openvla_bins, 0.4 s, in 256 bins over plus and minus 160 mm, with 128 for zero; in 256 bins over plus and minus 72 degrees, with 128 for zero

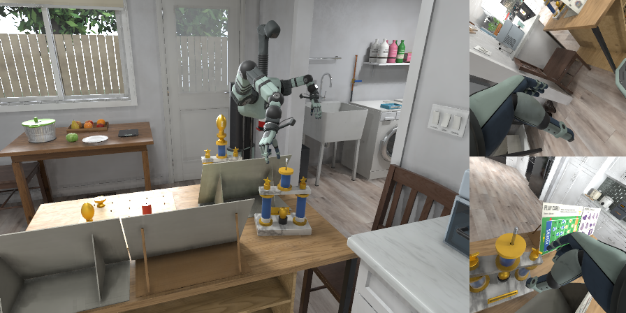R 156 9 1233, 26 96 9, -67 24 -70, 43, tips 12 1 104, 12 77 105, 5 36 62, -8 34 56. L 556 -284 2123, 0 94 35, -15 -34 93, 81, tips 13 10 103, 18 -89 104, 3 -90 105, -11 -90 102. Base. Camera 1507, 1 -94 -34

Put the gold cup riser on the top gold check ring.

128 128 128 128 128 128 137 128 128 128 128 128 128 128 128 128 128 128 128 129 128 128 128 128 128 255 128 128 128 128 128 128 128 128 128 128 128 128 115 98 126
